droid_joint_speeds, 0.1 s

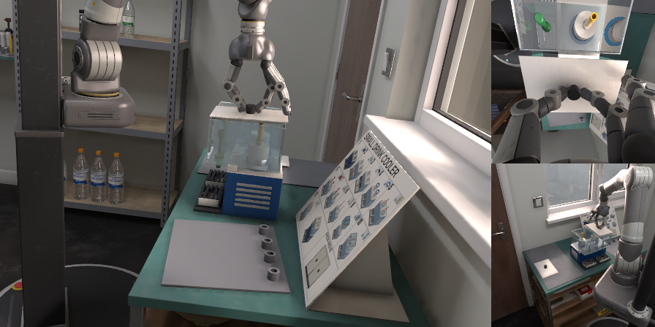R joints 69 13 23 105 -21 70 -40, 401 -374 291, 9 -1 -100, 90 -44 8, 19, tips 0 -21 175, 30 95 176, 0 22 178, -30 94 176. Torso joints 729. Base. Camera -69 -1449 507, 39 87 -31, 92 -37 11

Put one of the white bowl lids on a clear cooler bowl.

[0.00, 0.00, 0.00, 0.00, 0.00, 0.00, 0.00, 0.97, 0.000, 0.000, 0.000, 0.000, 0.000, 0.000, 0.000, 0.000, 0.000, 0.000, 0.000, 0.000, 0.000, 0.000, 0.000, 0.00]
